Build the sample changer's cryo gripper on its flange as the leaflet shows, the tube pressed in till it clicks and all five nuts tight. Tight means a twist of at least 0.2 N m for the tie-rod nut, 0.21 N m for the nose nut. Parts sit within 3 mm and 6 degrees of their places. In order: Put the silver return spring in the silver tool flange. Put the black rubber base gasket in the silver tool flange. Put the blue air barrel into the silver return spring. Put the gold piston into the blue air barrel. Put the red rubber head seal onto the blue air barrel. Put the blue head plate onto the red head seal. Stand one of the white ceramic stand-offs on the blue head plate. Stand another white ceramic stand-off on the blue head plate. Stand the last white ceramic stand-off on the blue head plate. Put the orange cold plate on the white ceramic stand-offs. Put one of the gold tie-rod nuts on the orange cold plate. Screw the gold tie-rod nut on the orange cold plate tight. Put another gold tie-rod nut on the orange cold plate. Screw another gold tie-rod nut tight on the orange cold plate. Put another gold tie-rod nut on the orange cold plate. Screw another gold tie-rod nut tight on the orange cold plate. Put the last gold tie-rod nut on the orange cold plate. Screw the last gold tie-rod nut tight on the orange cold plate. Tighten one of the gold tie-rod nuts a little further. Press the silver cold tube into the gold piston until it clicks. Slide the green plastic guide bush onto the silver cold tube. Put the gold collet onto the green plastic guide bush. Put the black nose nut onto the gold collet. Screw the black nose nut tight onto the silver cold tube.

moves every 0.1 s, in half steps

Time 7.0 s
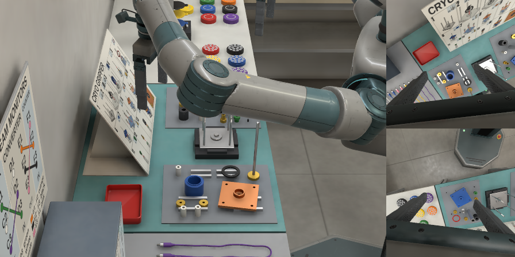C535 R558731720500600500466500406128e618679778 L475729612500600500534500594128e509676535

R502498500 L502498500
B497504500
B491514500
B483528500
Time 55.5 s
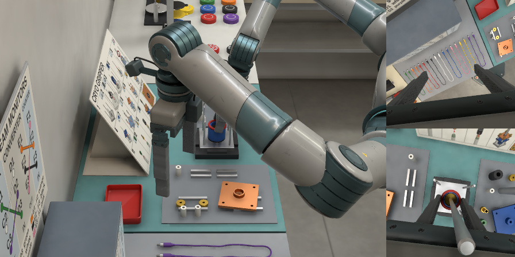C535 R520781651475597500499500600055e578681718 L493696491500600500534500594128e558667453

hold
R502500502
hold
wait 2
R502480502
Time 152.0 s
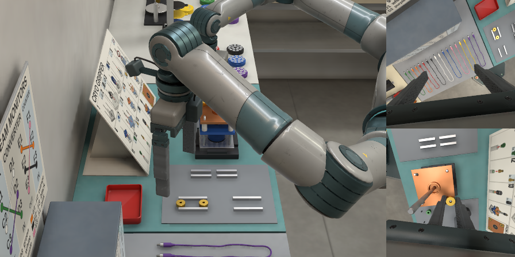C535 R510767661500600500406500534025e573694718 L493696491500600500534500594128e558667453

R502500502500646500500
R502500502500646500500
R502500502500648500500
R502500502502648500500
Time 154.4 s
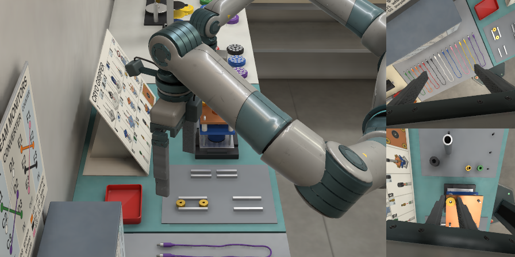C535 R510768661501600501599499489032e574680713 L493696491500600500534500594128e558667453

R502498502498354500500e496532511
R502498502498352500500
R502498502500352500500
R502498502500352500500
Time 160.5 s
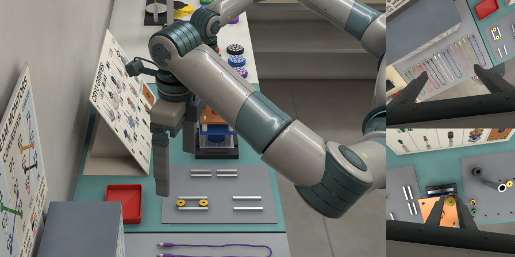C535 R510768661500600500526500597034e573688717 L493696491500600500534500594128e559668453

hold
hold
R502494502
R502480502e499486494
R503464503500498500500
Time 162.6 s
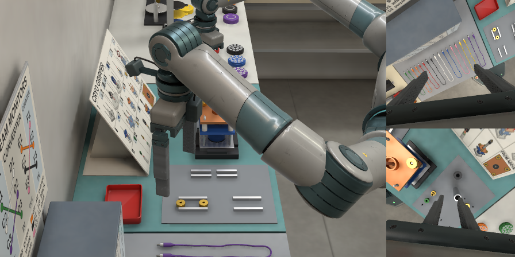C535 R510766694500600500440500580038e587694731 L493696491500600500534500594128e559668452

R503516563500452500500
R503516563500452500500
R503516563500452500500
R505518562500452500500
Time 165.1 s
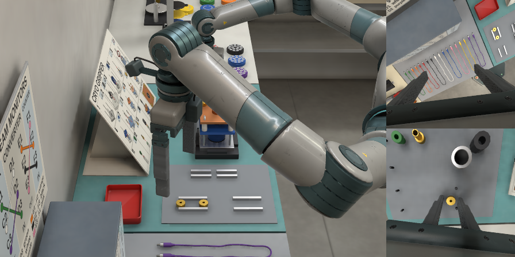C535 R510798722500600500401500517038e592713737 L493696491500600500534500594128e559668453

hold
hold
R502498500498500500475
hold
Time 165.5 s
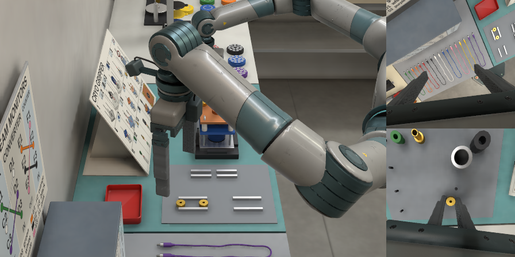C535 R510798721500600500401500517023e592713737 L493696491500600500534500594128e559668453

hold
R502498502
hold
hold
R502480502
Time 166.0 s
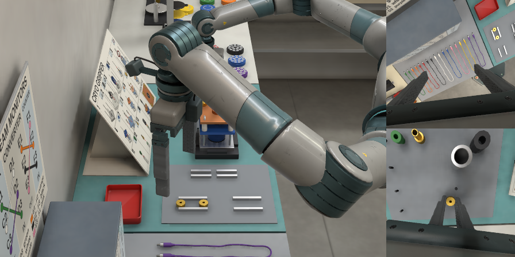C535 R510798722500600500401500517023e592713737 L493696491500600500534500594128e559668453

R502460500
R503426495500498502500
R505400487500496500500
R510384469500488500500
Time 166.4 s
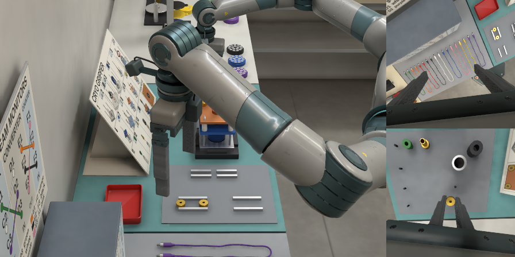C535 R510786720500600500401500516023e594709738 L493696491500600500534500594128e559668453

R515380448500482498500
R520390424500474500500e496442491
R525402407500470498500
R528412394500464498500
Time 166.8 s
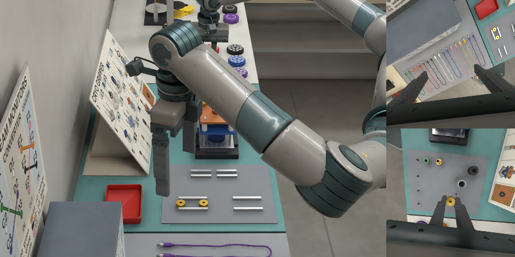C535 R513771710499600500400499504023e594700737 L493696491500600500534500594128e559668453

R529418389500462498500
R529420387500462498500
R528422385498462500500
R530422385498462498500
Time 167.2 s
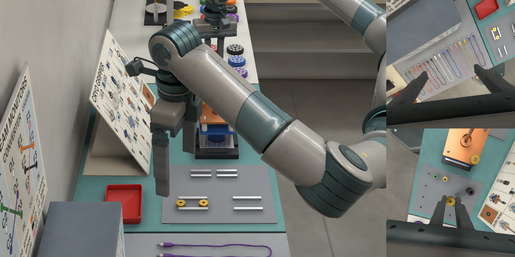C535 R518756690500600500402500480023e592692734 L493696491500600500534500594128e558668453

R528422385498462500500e470450464
R531422387500462498500
R529422387500462500500
R531422387500462498500
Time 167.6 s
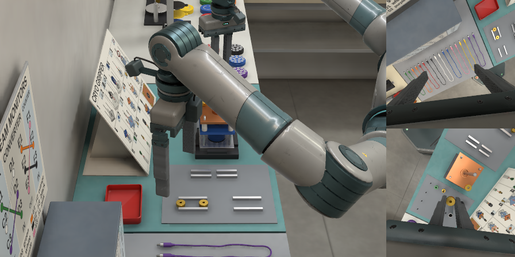C535 R522743671500600500409500459023e587684728 L493696491500600500534500594128e558668453

R531422387500462498500
R530424385498462498500
R529430387498462500500
R527456400498466500500e464466446
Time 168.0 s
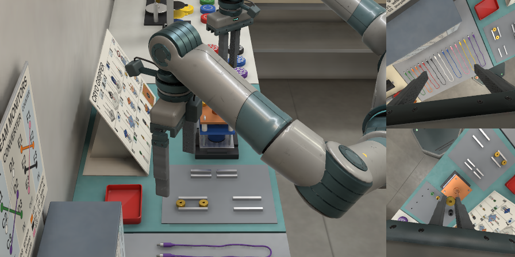C535 R527731652500600500420500441023e581676719 L493696491500600500534500594128e558667453

R523488415500470500500
R517538439500478498500
R512578461498486498500
R508608482
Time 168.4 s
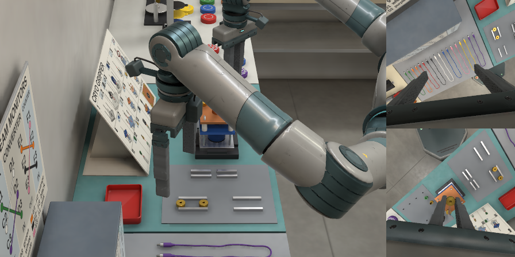C535 R529738642501600500427501431023e575676713 L493696491500600500534500594128e558667453

R505614495e482560510
R504596499e485550507
R504570499500500502500
R504540499
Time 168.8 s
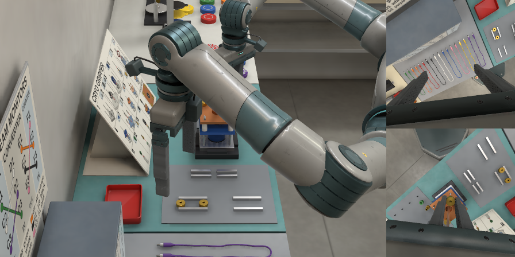C535 R529753641501600500428501431023e573685714 L493696491500600500534500594128e558667453

hold
hold
hold
hold
R502512502
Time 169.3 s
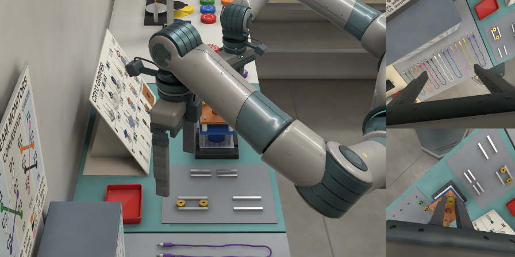C535 R529755641500600500428500431023e573686715 L493696491500600500534500594128e558667453

R502524502
R503536503
R503538503
R503534503
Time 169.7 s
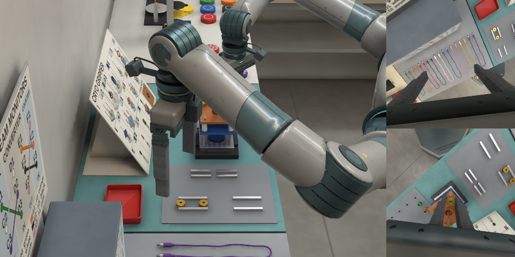C535 R529759642501600500428500431023e572689715 L493696491500600500534500594128e558667453

R502526502
R502522500
R504520499
R504518501
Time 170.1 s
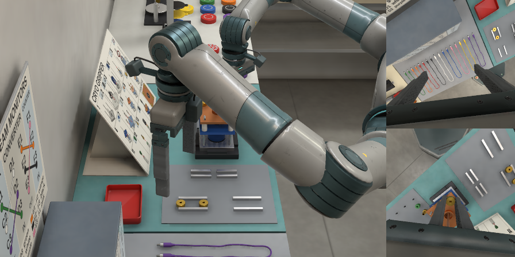C535 R529764642501600500428500431023e571692715 L493696491500600500534500594128e558667453

R502516502
R502510502
hold
hold
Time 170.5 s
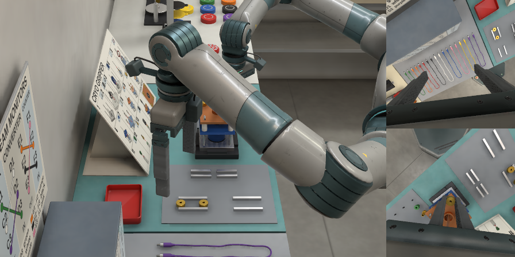C535 R530766642500600500428500431023e571693716 L493696491500600500534500594128e558667453

R502502502500528500500
R502502502500558500500
R502502502500592500500e501484496
R502502502500614500500
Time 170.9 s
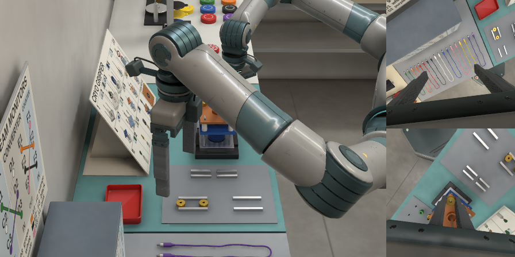C535 R530766642501600500416500445023e571692716 L493696491500600500534500594128e558667453

R502502502500628500500
R502502502500634500500
R502502502502636500500e500476492
R502502502502636500500
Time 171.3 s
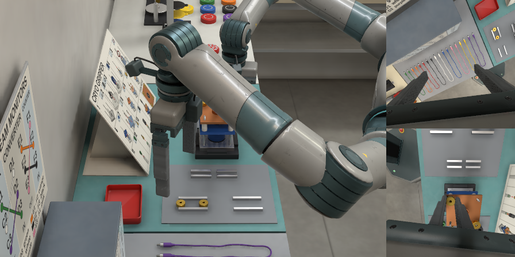C535 R529766642500600500401500512023e572689715 L493696491500600500534500594128e558667453

R502502502502636500500
R504502501502636500500e500476490
R504502501502636500500
R504502501502636500500
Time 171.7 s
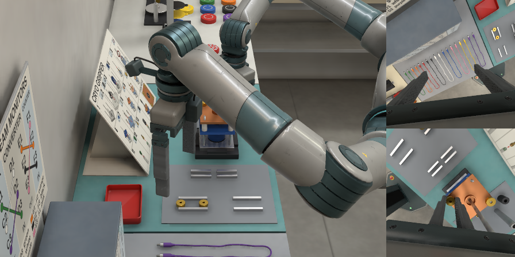C535 R529766642500600500445500583023e572684714 L493696491500600500534500594128e558667453

R504502501502636500500e501470487
R504502501500636500500
R504502501502636500500
R504502501502636500500
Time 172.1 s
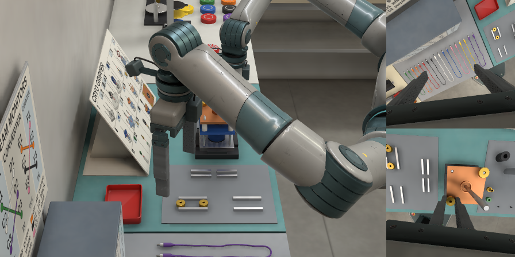C535 R529766642500600500508500600023e573679712 L493696491500600500534500594128e558668453

R504502501502636500500e500468482
R504502499502636500500
R504502499502636500500
R504502499502636500500
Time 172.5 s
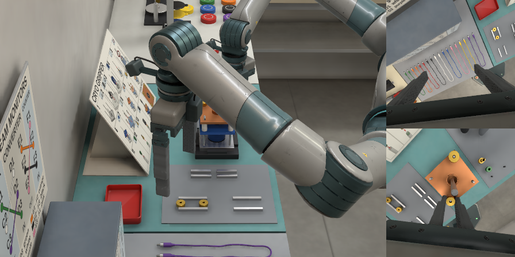C535 R529766642500600500581500559023e574674710 L493696491500600500534500594128e558667453

R504502499500636500500e501464477
R504502499500628500500
R504502499500592500500
R504502499500552500500
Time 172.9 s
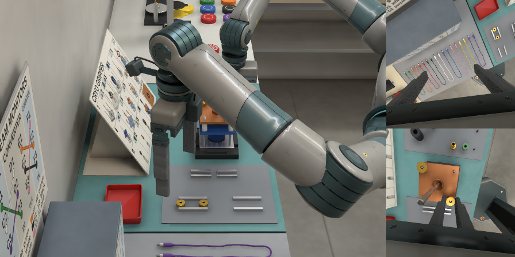C535 R529766642500600500600500493023e575668707 L493696491500600500534500594128e558667453

hold
hold
hold
hold
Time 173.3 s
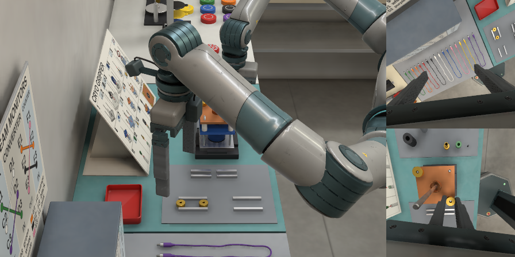C535 R529766642500600500599500484023e575667707 L493696491500600500534500594128e558667453

R504502499500470500510
R504502499500436500509
R504502499500398498500
R502498500500376500500
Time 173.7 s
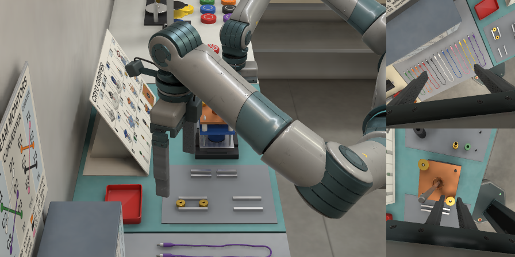C535 R530767642501600501599499512032e574670708 L493696491500600500534500594128e558667453

R502498502500362500500e493536516
R502498502498356500500
R502498502498354500500
R502500502498354500500
